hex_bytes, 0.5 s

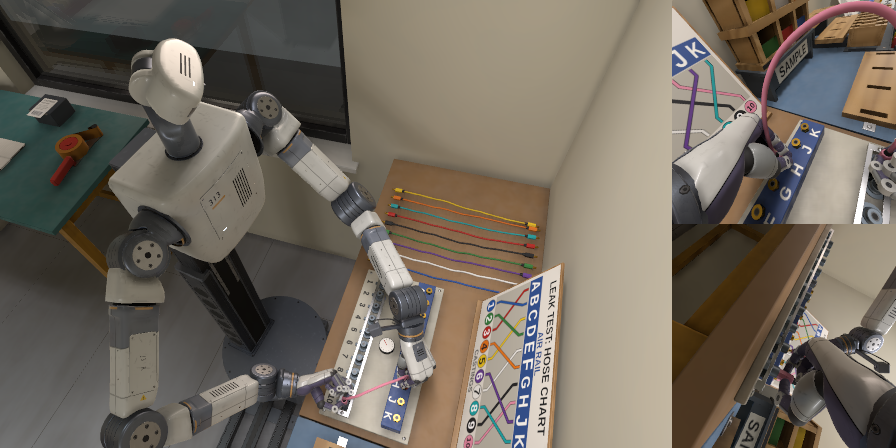R -65 1166 281, 73 25 -64, 66 -2 75, 0, tips 17 37 103, 18 59 108, 6 45 62, -10 43 56, -22 42 51. L 73 1132 323, -30 94 -18, -51 0 86, 0, tips 13 -41 125, 17 -50 125, 6 -45 62, -10 -43 56, -22 -42 51. Base. Camera 1203, -7 81 58, 100 8 0

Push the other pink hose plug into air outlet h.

8397DE80B800800800FED7F47FD80B8008008008008008008008008008008008007D580D80F800800800FFF7FF7DB7F980A81A7F4800800800800800800800800800800800800
